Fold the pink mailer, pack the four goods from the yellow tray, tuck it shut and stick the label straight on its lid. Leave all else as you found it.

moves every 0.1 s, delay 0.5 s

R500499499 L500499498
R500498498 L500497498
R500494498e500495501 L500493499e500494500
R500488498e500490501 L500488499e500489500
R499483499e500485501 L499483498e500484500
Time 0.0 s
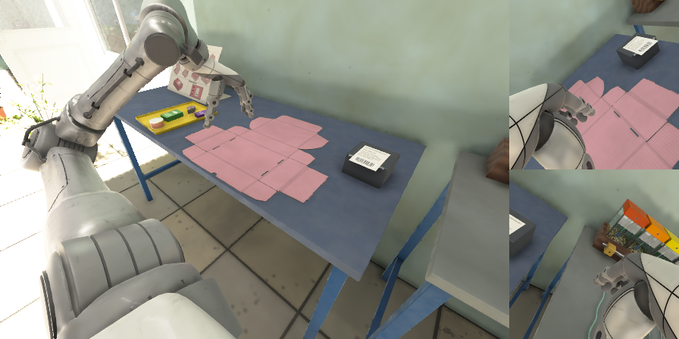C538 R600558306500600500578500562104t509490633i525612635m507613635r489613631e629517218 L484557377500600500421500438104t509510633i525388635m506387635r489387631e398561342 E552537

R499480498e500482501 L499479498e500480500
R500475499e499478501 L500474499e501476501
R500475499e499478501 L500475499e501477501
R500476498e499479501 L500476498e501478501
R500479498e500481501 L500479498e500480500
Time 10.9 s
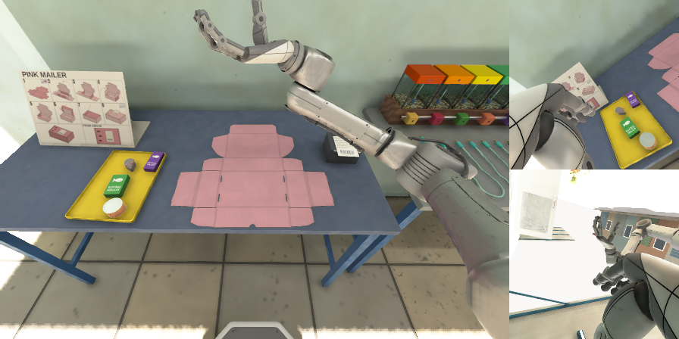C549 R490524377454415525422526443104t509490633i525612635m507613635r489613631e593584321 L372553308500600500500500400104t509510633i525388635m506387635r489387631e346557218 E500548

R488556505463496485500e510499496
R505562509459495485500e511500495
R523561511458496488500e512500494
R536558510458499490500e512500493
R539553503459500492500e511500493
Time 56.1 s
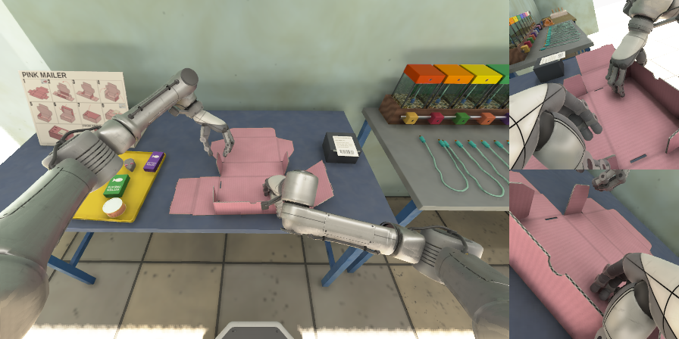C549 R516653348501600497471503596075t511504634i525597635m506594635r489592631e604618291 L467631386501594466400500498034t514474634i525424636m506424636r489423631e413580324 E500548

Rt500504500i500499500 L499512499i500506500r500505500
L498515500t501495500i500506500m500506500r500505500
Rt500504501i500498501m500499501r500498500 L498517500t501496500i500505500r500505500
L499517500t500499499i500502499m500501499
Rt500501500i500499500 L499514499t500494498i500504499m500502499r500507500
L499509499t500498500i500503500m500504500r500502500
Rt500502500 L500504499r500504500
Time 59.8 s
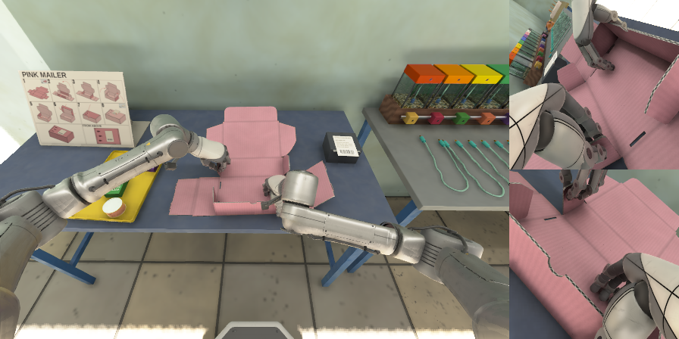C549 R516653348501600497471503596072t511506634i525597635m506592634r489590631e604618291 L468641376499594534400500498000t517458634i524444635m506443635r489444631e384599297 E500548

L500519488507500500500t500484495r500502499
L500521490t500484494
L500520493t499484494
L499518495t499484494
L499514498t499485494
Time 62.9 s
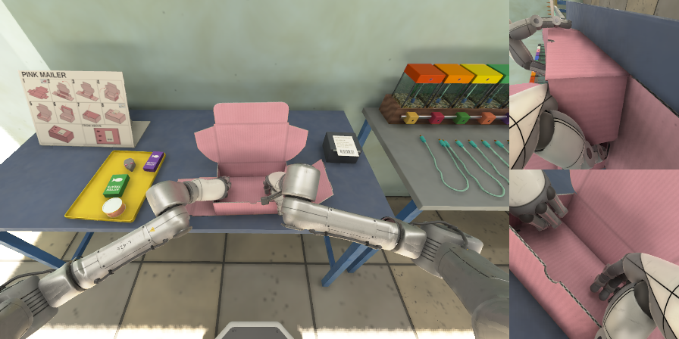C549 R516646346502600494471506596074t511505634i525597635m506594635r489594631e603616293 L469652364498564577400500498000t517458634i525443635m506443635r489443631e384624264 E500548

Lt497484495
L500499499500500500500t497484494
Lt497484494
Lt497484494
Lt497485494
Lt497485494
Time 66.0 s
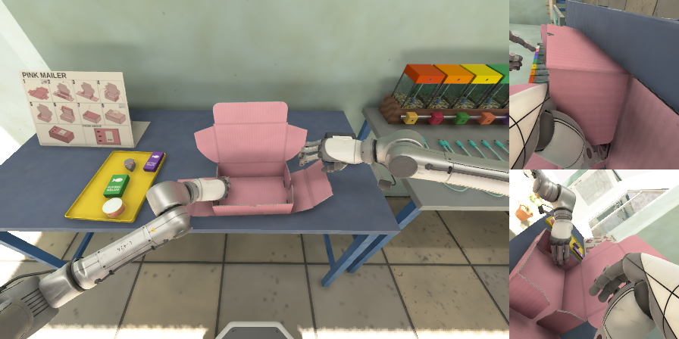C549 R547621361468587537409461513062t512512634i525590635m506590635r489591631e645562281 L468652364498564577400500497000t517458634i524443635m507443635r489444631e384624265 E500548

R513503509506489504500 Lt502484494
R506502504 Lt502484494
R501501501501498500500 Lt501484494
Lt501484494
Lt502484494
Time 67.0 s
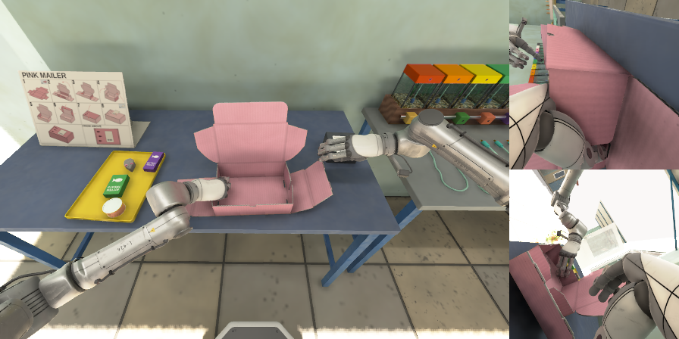C549 R561623371443572538418450472062t512512634i525590635m506590635r489591631e637586281 L468652364497564577400499497000t517458634i524443635m507443635r489444631e384624264 E500548

R483496484500508484500 Lt502484494
R483496483500508484500 Lt501484494
R480498480500508484500 Lt501484494
R475500476499507485500 Lt502484494
R470504473499506488500 Lt502484494
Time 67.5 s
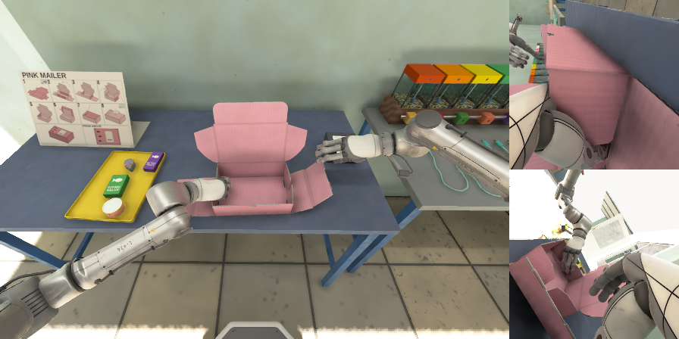C549 R559623369452578540412458477062t512512634i525590635m506590635r489591631e640580280 L468652364497564577400499497000t517458634i524443635m507443635r489444631e384624264 E500548

R468509473500506490500 Lt502484494
R475517480500504493500 Lt501484494
R485521490500502497500 Lt502484494
R493521497 L498507500503500500500t502484494
R497517499 L498507500502500500500t501484494
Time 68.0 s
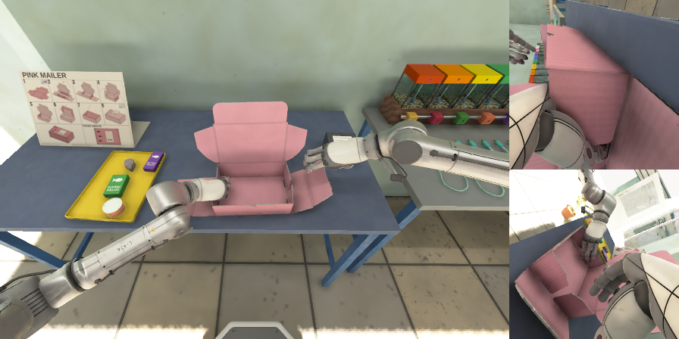C549 R551623359483588544401486490062t512512634i525590635m506590635r489591631e644563282 L468652364497564577400499497000t517458634i524443635m507443635r489444631e384624265 E500548

R498510500 L498507500501500500500t501484494
R499505500 L497506500499500500500t501484494
R499503502 L497506500499500499500t502484494
R500503503 L498505501500500499500t501484494
R500503504 Lt502484494
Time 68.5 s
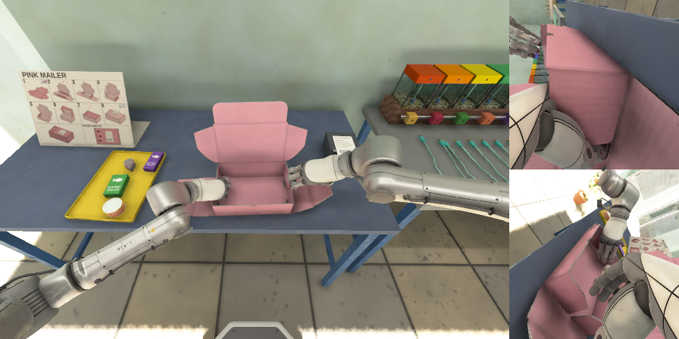C549 R541631351495590543400497496062t512512634i525590635m506590635r489591631e640574284 L468652364497564577400499497000t517458634i524443635m507443635r489444631e384624265 E500548

R499503503 L498505500502500500500t502484494
R499503503 L498505500505500500500t502484494
L498506499506500500500t502484494
Ri500500501 L498506499t501484494
Lt502484494
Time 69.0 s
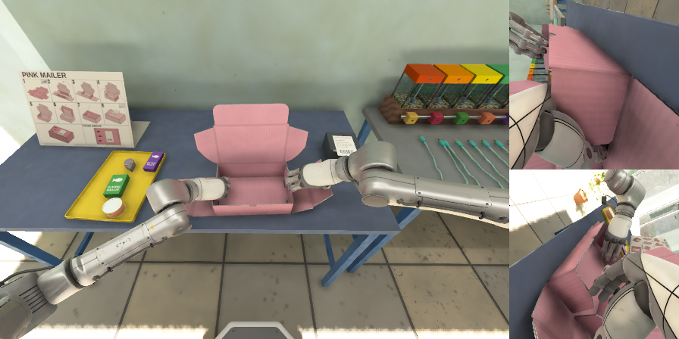C549 R540635351495590544400496496062t512512634i525590635m506590635r489591631e639577284 L468652364498567575400500497000t517458634i524443635m507444635r489443631e384623266 E500548

Lt502484494
Ri500499500 Lt501484494
Lt501484494
R500502501 L498506500500500500500t501484494
R500503502 L498505500496501500500t501484494
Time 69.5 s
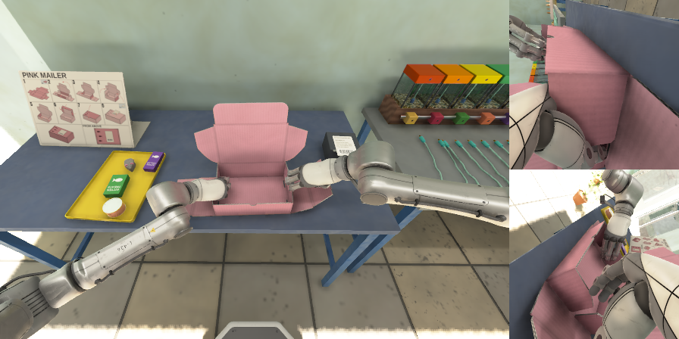C549 R540636353494590544400496496062t512512634i525590635m506590635r489591631e639577285 L468652364497564577400500497000t517458634i524443635m507443635r489443631e384624265 E500548

R499503502 L498504501497501499500t501484494
R499503501 Lt501484494
Ri501500500 Lt501484494
Lt501484494
L499505499504499501500t501484494
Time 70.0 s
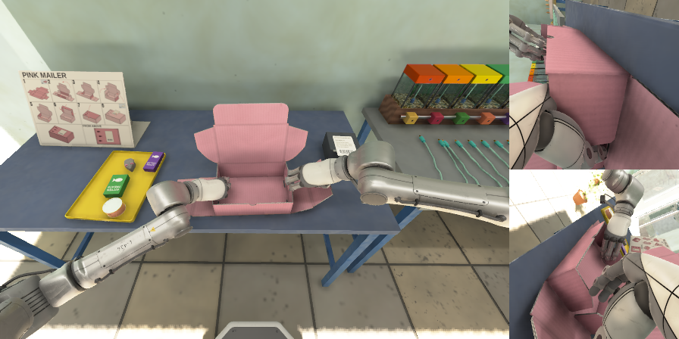C549 R540636353494590544400496496062t512512634i525590635m506590635r489591631e639577285 L468652364497565576400499497000t517458634i524443635m507443635r489443631e384624266 E500548

L499506499508499501500t501484494
Ri502500500 L499506499506500500500t501484494
Lt501484494
Lt502484494
Lt501484494
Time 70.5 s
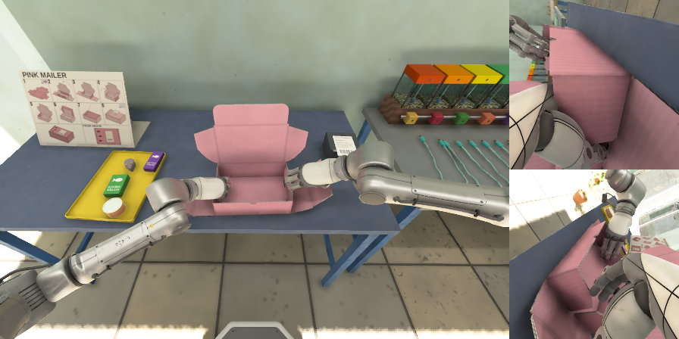C549 R540636353494590544400496496062t512512634i524590635m506590635r489591631e639578285 L468653364498567574400500498000t517458634i524443635m507444635r489443631e383622267 E500548

R500501499i501499501 Lt501484494
R501491499 Lt501484494
R503480500 L497506499504500500500t501484494
R512471507501499502500 Lt501484494
R522469513501497506500i499500499 Lt501484494
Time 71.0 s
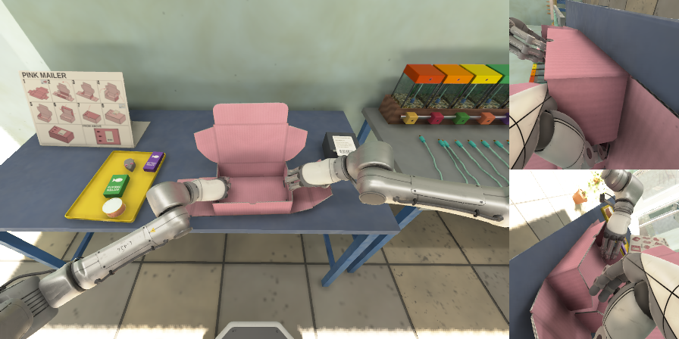C549 R540636353494590544400495496062t512512634i525590635m506590635r489591631e638578285 L468652364498564577400500497000t517458634i524443635m507443635r489443631e384624265 E500548

R529475519501494510500e511465492 Lt501484494
R532484522501493513500e507486491 Lt501484494
R527493521500493515500e503511491 Lt501484494
R520499517500492517500 Lt502484494
R516502515500491517500 Lt502484494
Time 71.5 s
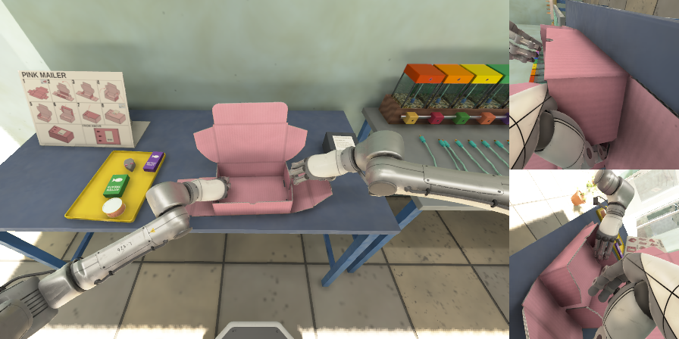C549 R544628355492589544400493495062t512512634i526590636m506590635r489591631e641571285 L468652364498563577400500497000t517458634i524443635m507443636r489443631e384624264 E500548

R514503515500491517500 Lt501484494
R511502512501492515500 Lt501484494
R508502509501494511500 Lt502484494
R503501504500496506500 Lt501484494
R500500501 Lt501484494
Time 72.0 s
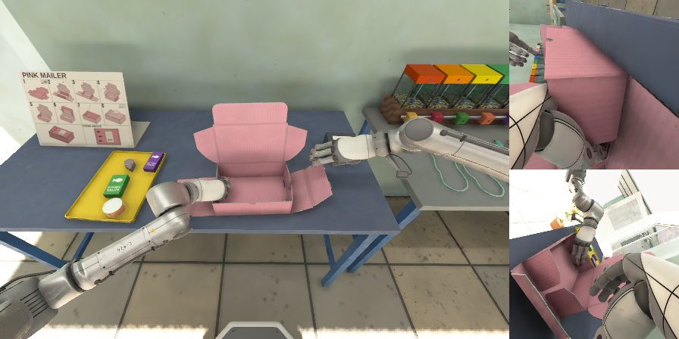C549 R557622366463583542407468482062t512512634i525590635m506590635r489591631e644568280 L468652364498563577400500497000t517458634i524443635m507443636r489443631e384624264 E500548

Lt501484494
Lt501484494
R499500500 Lt501484494
R506504502504501498500 Lt501484494
R514509504508501497500 Lt501484494
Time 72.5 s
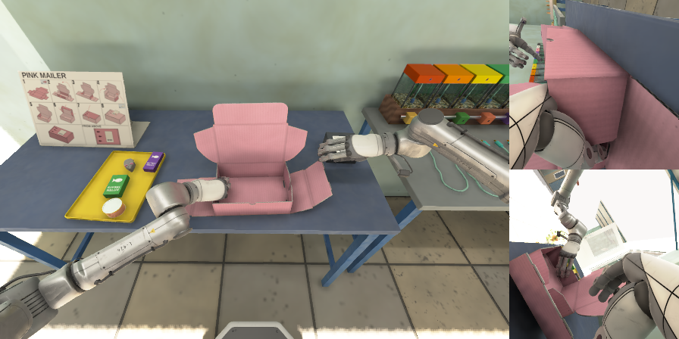C549 R561623371442573538418450472062t512512634i525590635m506590635r489591631e638584281 L468652364498563577400500497000t517458634i524443635m507443636r489443631e384624264 E500548

R521515505511502497500e502506493 Lt501484494
R525520506512502496500 Lt501484494
R520524504508501497500 Lt501484494
R509524502504500499500 Lt501484494
R495521500 Lt501484494
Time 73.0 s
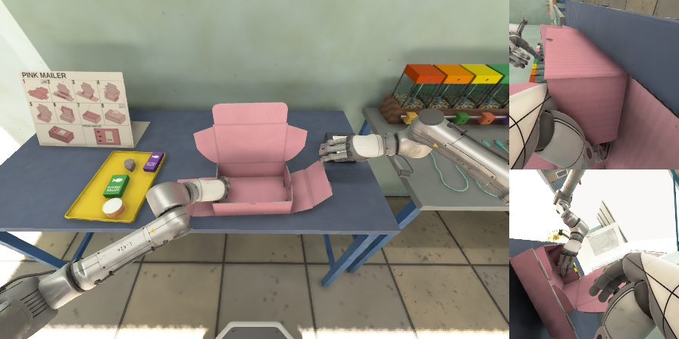C549 R563624371444572541417452471062t512512634i525590635m506590635r489591631e638584281 L468652364498563577400500497000t517458634i524443635m507443636r489443631e384624264 E500548

R482516499 Lt501484494
R474506498e495503505 Lt501484494
R469497498 Lt501484494
R468492498m501501501 Lt501484494
R468490498500500499500 L498507499t501484494
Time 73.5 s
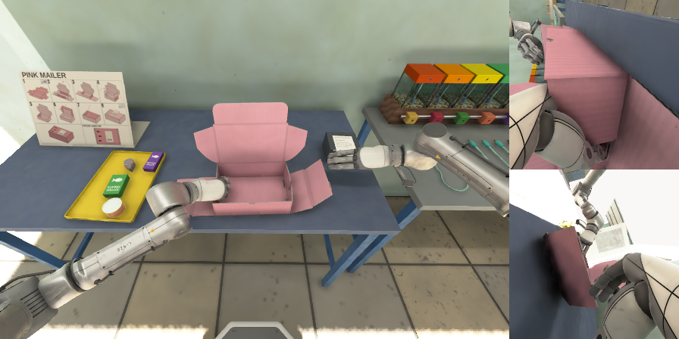C549 R572636374447568551415460466062t512512634i525590635m506590635r489591631e637589278 L468652364498563577400500497000t517458634i524443635m507443636r489443631e384624264 E500548

R470487498 Lt501484494
R471485498m502500500e498493510 Lt501484494
R470486499e497492512 Lt502484494
R470488499m501500500 Lt502484494
R469494498 Lt501484494
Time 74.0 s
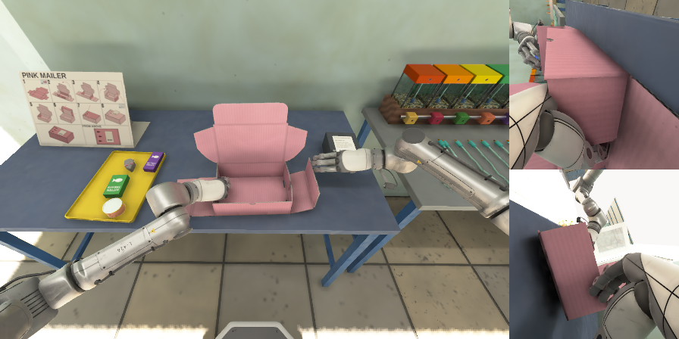C549 R558637374447568551415460466061t512512634i525590635m506590635r489591631e635592280 L468652364497563577400500497000t517458634i524443635m507443636r489443631e384624264 E500548

R469500498m499500500 Lt501484494
R470506498i500502501 Lt501484494
R472510498t500501500i500499501m499498500r500499500e489505512 Lt502484494
R477512498500502497500t501505500i500495500m500495500r500495500e493498511 Lt502484494
R481511497500504494500i501495500m500495500e497489512 Lt502484494
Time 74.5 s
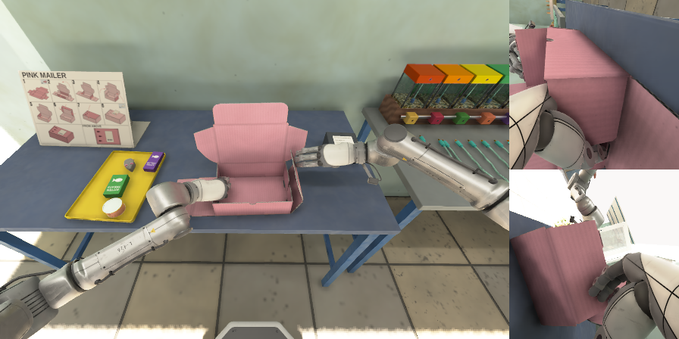C549 R543630373448568551415460466061t512512634i525589635m507590635r489591631e634589285 L468652364498563577400500497000t517458634i524443635m507443636r489443631e384624264 E500548

R484509496501507491500t501505500i501497500m500495500r500495500 Lt501484494
R487509496501508489500m500499500r500497500 Lt501484494
R493507497501508490500t501511499i500494499m500497499e500471515 Lt501484494
R494504495500506491500t501517498i500490499m500495499r500495500e498494505 Lt502484494
R493503494500506492500t500509499i500493499m500497499r500494500e496518496 Lt502484494
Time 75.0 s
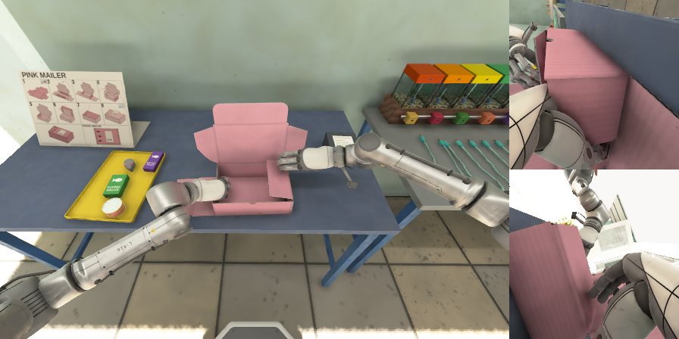C549 R530635373451570552413462468055t513515634i524585635m507587635r489588631e629590290 L468652364498563577400500497000t517458634i524443635m507443636r489443631e384624264 E500548

R494505495501508490500t499493501i501504501m500501501r499500500 Lt502484494
R495508495501510487500t499492501i501507501r500503500 Lt501484494
R495508497501511487500t499493501i501507501 Lt501484494
R497506499501510488500t500497500i501503500 Lt502484494
R498504499501507492500t500501500 Lt502484494
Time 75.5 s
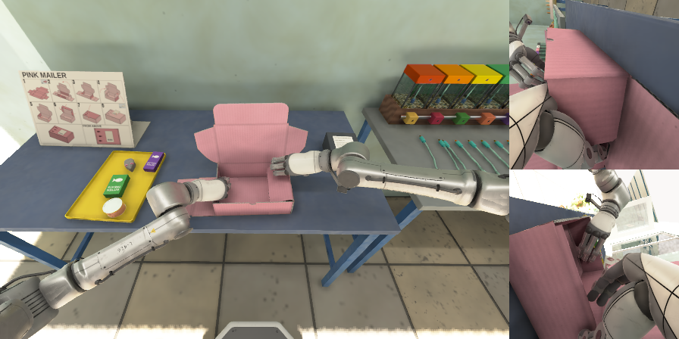C549 R525639371470576557405478479038t514525633i524578635m506581635r489582632e630579297 L468652364497563577400500497000t517458634i524443635m507443636r489443631e384624264 E500548

Lt502484494
Ri500499500 Lt502484494
Lt502484494
Ri500498500 Lt502484494
R500502500t501505500i500500499m500496500r500496500 Lt501484494
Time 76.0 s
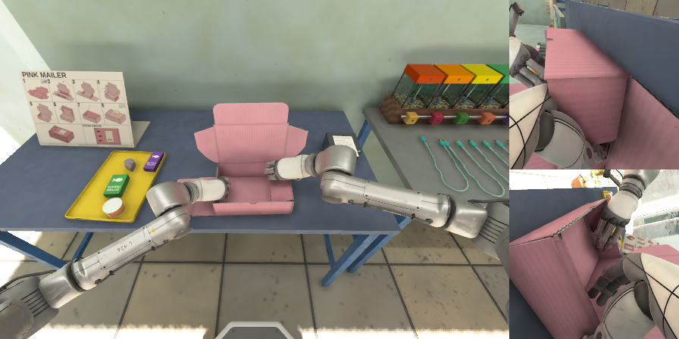C549 R524642370495579561400498495051t513517634i525585636m507583636r489583632e624595293 L468652364497563577400500497000t517458634i524443635m507443636r489443631e384624264 E500548

R501506500t500502500m500494500r500495500 Lt501484494
R502509499i500499500m500499500 Lt501484494
R502511499t500508498i500495500m500500499 Lt501484494
R502512500t500508498 Lt502484494
R502511500t500508499i500495500m500498500r500498500 Lt502484494
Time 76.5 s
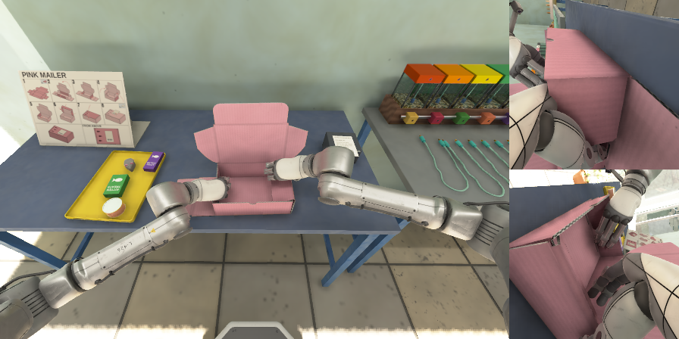C549 R524642370497579561400499496050t513518635i525585636m507583636r489583632e622597293 L468652364497563577400500497000t517458634i524443635m507443636r489443631e384624264 E500548

R503508500t500505499i500496500m500498500 Lt501484494
R503504500t500506500i500495500m500497500r500497500 Lt501484494
R503501500t500506499i500494499m500497499r500497500 Lt501484494
R503500500t500507499m500497500 Lt501484494
R503500499t500508498i499493499m500496499r500497500 Lt501484494
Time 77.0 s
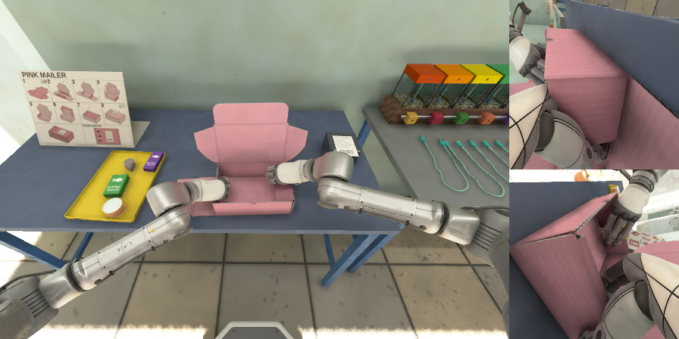C549 R525647370497579561400499496040t514525633i525582635m507580635r489579632e622599292 L468652364497563577400500497000t517458634i524443635m507443636r489443631e384624264 E500548

R503500499t500507498i499492499 Lt501484494
R503499500t499507498i499491499m500496499r500498500 Lt501484494
R503499500t499507499i500491499r500498500 Lt501484494
R503499500t499507498i499490498m500496499 Lt501484494
R503500500t499508498i499489498m500495499r500498500 Lt501484494
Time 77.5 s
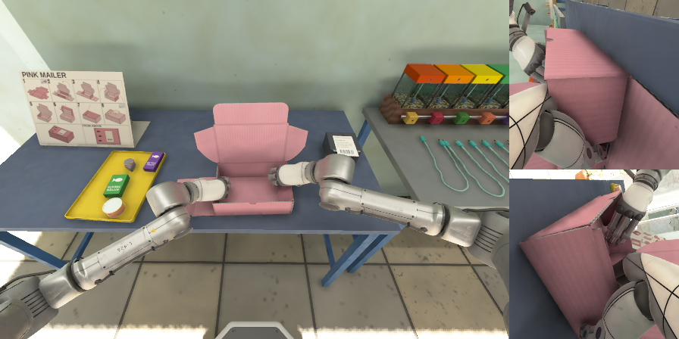C549 R527649370497579561400499496028t516532633i525579635m506575635r489574631e623600291 L468652364497563577400500497000t517458634i524443635m507443636r489443631e384624264 E500548

Rt499509497i499487497m500494499 Lt502484494
Rt499509497i499487497m500494499r500498500 Lt502484494
Rt499511497i499487497m500493499 Lt501484494
R502500500501501499500t499512496i499486496m499493498 Lt501484494
R502501500503501499500t499513496m499493498r500499500 Lt502484494
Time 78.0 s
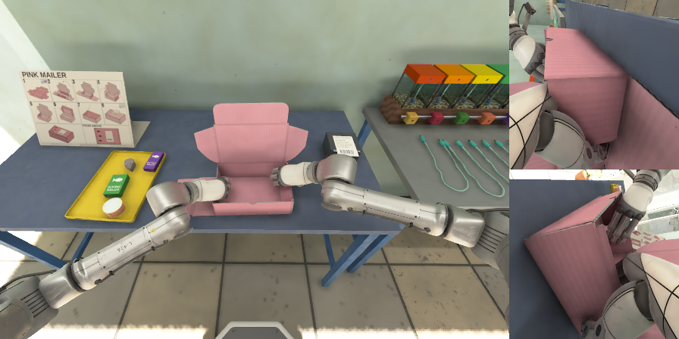C549 R528649370497579561400499496021t517538632i525576635m507573634r489571631e624599290 L468652364498563577400500497000t517458634i524443635m507443636r489443631e385624264 E500548

R501503500505500500500t499514495i498485496m499492497r500498500 Lt502484494
R501504500506500500500t499515495i498484496m500491497 Lt502484494
R501506500507500500500t499516494 Lt502484494
R501508500507500500500t499517494i498484496 Lt502484494
R501509500507500500500t499519493m500492497 Lt502484494
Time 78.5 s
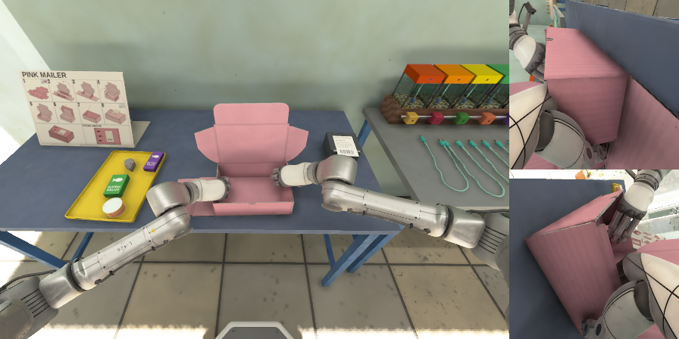C549 R529649370497578562400500497017t517539632i525574635m507571635r489569631e624599290 L468652364497563577400500497000t517458634i524443635m507443636r489443631e385624264 E500548

R501509500506501500500t499520493r500499500 Lt502484494
R501509500506501499500t499520492i499487496m500493498r500498500 Lt502484494
R501510501505500499500t502522491 Lt502484494
Rt502522491 Lt502484494
Rt502522491i498488496 Lt502484494
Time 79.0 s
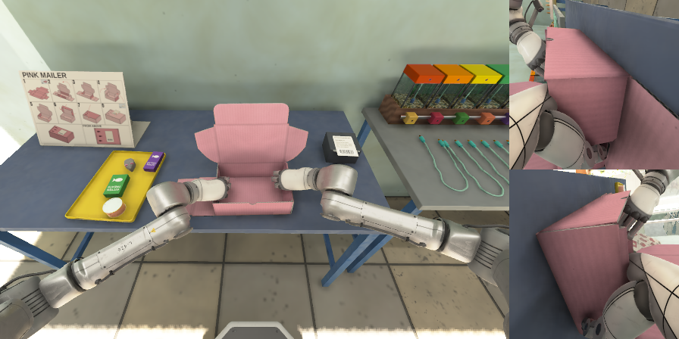C549 R529651370496571571400499496013t517540632i525569634m506568634r489567631e623606285 L468652365497563577400500497000t517458634i524443635m507443636r489443631e384624265 E500548

Rt502522491 Lt502484494
Rt502522491 Lt502484494
R501511501t501515495i499492498m499496499 Lt502484494
R501512501506499500500t500511497i500495499m500498500 Lt502484494
R501513501t500507498i500497499m500499500 Lt502484494
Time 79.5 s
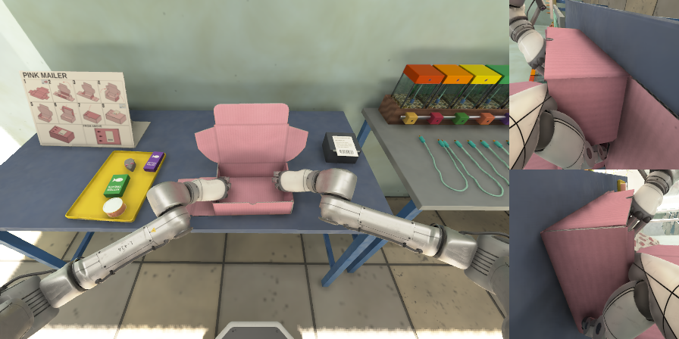C549 R529651370498568573400500497010t517540632i525567634m507566634r489565631e622609283 L468652365497563577400500497000t517458634i524443635m507443636r489443631e385624265 E500548

R501514501507499501500t500505499i500499500 Lt502484494
R501515501508499501500t500504499i500501500m500501500 Lt502484494
R501516502t500503499 Lt502484494
R502516502509499501500t500503499i500501500 Lt502484494
R502517502t500503499i500501500m500501500 Lt502484494
Rt500502499 Lt502484494
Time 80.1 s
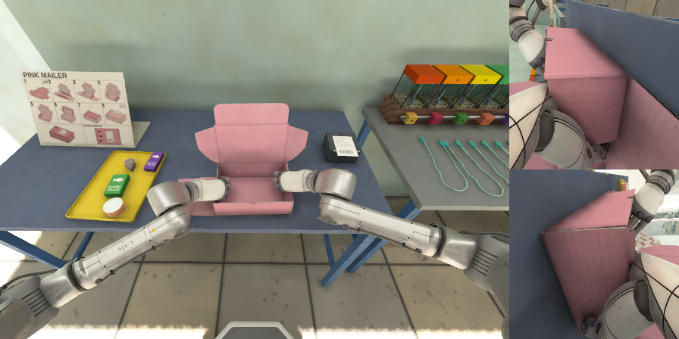C549 R529651370498568573400500497010t517539633i525565634m507565634r489565631e622609283 L468652365497563577400500497000t517458634i524443635m507443636r489443631e385624266 E500548

Rt500502500i500501501 Lt502484494
R503517502510498501500t500503500r500499500 Lt502484494
Rt500503500 Lt502484494
Rr500498500 Lt502484494
R501501501500500500500t500504499m500499500 L501500501500500500500t502484494
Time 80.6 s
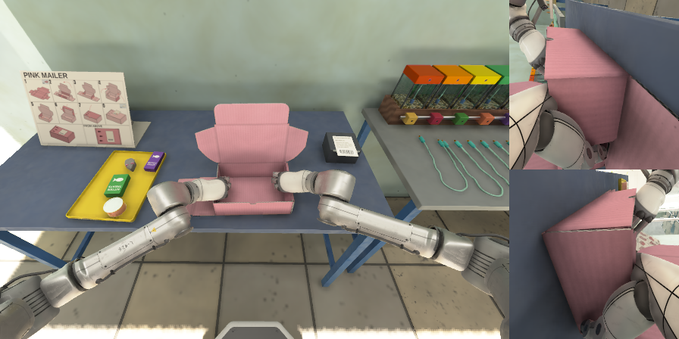C549 R528652371499568573400500498014t516536633i525567634m507566634r489565631e622610283 L468652365497563577400500497000t517458634i524443635m507443636r489443631e385624266 E500548

Rt500504499i500499500 Lt502484494
R499500503t500503499r500499499 L500501501t502484494
Rt500503499r500498499 Lt501484494
Rt500504499m500499500 Lt501484494
Rt500504499r499500500 Lt501484494
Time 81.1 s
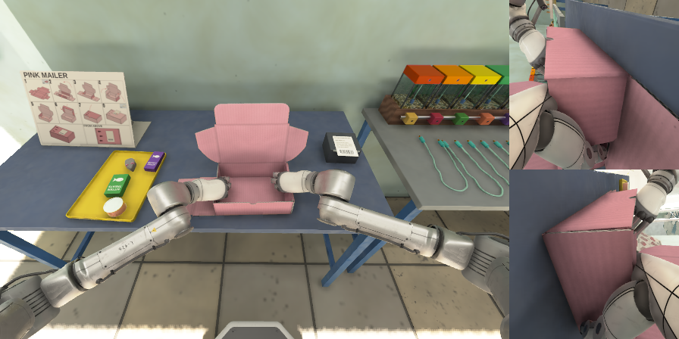C549 R528652370499570572400501498015t516536634i525568635m507567634r489564631e622610283 L468652365497564577400499496000t517458634i524443635m507443636r489443631e385624266 E500548

Rt500504499 Lt501484494
R501503499505499501500t500504499 L499502499t501487496i499507498m499504498
R502510499511498502500t500504499 L498505497503501500500t501490497i499505498r500501500
R503517499514498502500t500504499 L497506497504501500500t501491497i499504498m500503498
R504519498511498501500t500505499 L498507498t501492498i499503499
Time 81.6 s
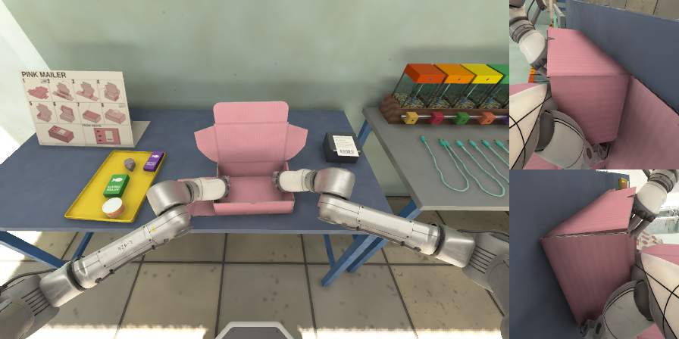C549 R528651370499570572400501498014t516536634i525568635m507566635r489563631e622609283 L469652364497564577400500497000t517458634i524443635m507443636r489443631e385624265 E500548

Rt500505499 Lt501493498m500502499
L499507500t501493498i500502499
Lt501493498i500502499
R505516501t501510498i500496499m500498500r501499500 Lt501494498m500501499
R505514501509498502500t502519494i499491497m500495499r501498499
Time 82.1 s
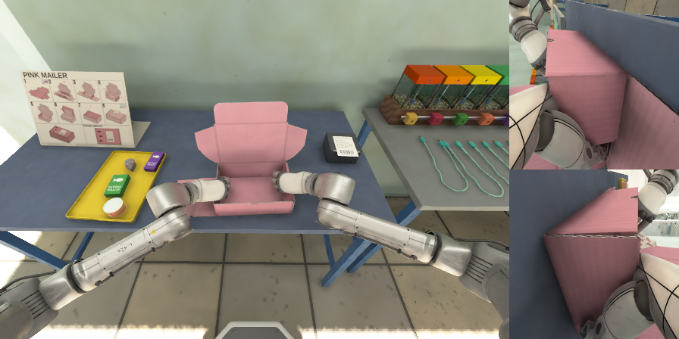C549 R528651371498564577400500498016t516534634i525568635m507566635r488564631e621613281 L468652365497562578400500497000t517459634i524443635m506443635r489443631e385625265 E500548

R505511500508498503500t503528489i498486495m499492497r500496499
R505508500507497503500t503529488i498485495
R505506500506497502500t503529488i498485495m500491497 Li500501500
R504504500505498502500t503529488m500492497 Lm500501500
R504502500504498503500t503528488r500497499
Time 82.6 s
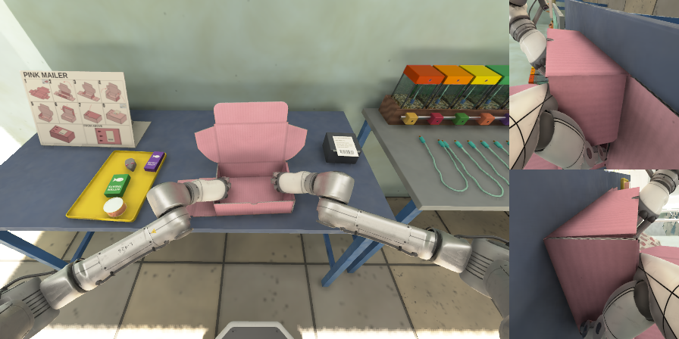C549 R528652371499566575400501498015t516535634i525568635m507566635r489564631e621611282 L468652365497563577400499496000t517459634i524443635m506443635r489443631e385625265 E500548

R503502500504497503500t503528488 Li500502499
Rt503527488r500496499
Rt503527488
Rt503527488
Rt502524490i499491496m500495497
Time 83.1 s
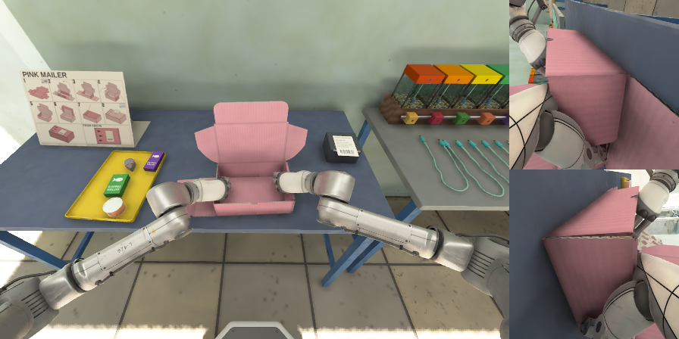C549 R528651370500568574400502499010t517538634i524564635m507564635r488562631e622610282 L468652364497563577400499496000t517459634i525443635m506443635r489443631e385624264 E500548

R502505500506497503500t502520492i500493497m500496498
R502508500508497503500t501517494i500495498m500497499r500497499
R503510501508496502500t501516494r500498499
R503512501509496502500t501515495i499497499m500498499
R503513501t501514495
Rt501514495
Rt501514496r501499500
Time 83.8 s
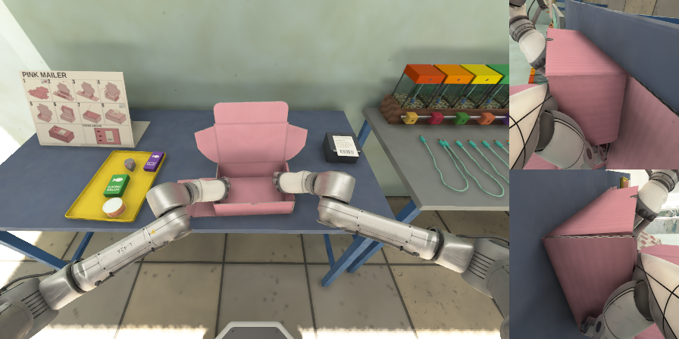C549 R528651370500567574400501499009t517538634i524563634m507563634r488562631e621611281 L468652364497563577400499496000t517459634i525443635m506443635r489443631e385625264 E500548

Rt501513496i500498499m500499500
Rt501512497i500499500
Rt501511497r500499500
R503514502t501510497m499500500
R503514502510497503500t501510497i500499500
